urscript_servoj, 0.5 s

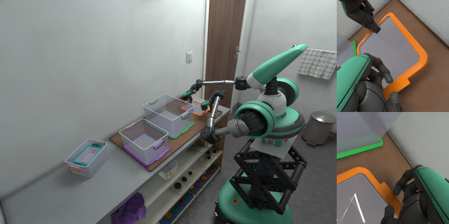R joints 95 13 -87 50 76 -52 14, 717 -18 48, 0 0 -100, 89 45 0, 12, tips 19 28 107, 18 64 108, 6 45 62, -10 42 56, -22 42 51. L joints 57 13 -55 109 16 -104 59, 503 -21 48, -2 0 -100, -100 -3 2, 9, tips 18 -30 106, 18 -64 108, 6 -45 63, -10 -43 56, -22 -42 51. Torso joints 194. Base. Camera -195 1063 866, 62 -58 -54, -71 -70 -6
servoj([1.6540, 0.2216, -1.5152, 0.8789, 1.3346, -0.8997, 0.2377]) # right
rq_move(224) # right
set_thumb([0.019, 0.028, 0.107]) # right
set_index([0.018, 0.064, 0.108]) # right
set_middle([0.006, 0.045, 0.062]) # right
set_ring([-0.010, 0.042, 0.056]) # right
set_little([-0.022, 0.042, 0.051]) # right
servoj([0.9917, 0.2263, -0.9530, 1.8984, 0.2728, -1.8175, 1.0312]) # left
rq_move(231) # left
set_thumb([0.018, -0.030, 0.106]) # left
set_index([0.018, -0.064, 0.108]) # left
set_middle([0.006, -0.045, 0.063]) # left
set_ring([-0.010, -0.043, 0.056]) # left
set_little([-0.022, -0.042, 0.051]) # left
set_torso([0.194])
set_base([0.000, 0.000, 0.0000])

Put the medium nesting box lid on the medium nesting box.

servoj([1.7813, 0.2195, -1.4588, 0.8787, 1.3911, -1.0441, 0.2114]) # right
rq_move(255) # right
set_thumb([0.017, 0.034, 0.103]) # right
set_index([0.019, 0.056, 0.105]) # right
set_ring([-0.011, 0.042, 0.056]) # right
set_little([-0.021, 0.042, 0.051]) # right
servoj([1.2432, 0.2216, -0.9458, 1.8956, 0.4982, -1.9504, 1.0923]) # left
rq_move(255) # left
set_thumb([0.018, -0.036, 0.104]) # left
set_index([0.019, -0.056, 0.104]) # left
set_ring([-0.010, -0.044, 0.055]) # left
set_base([0.000, 0.000, 0.0001])
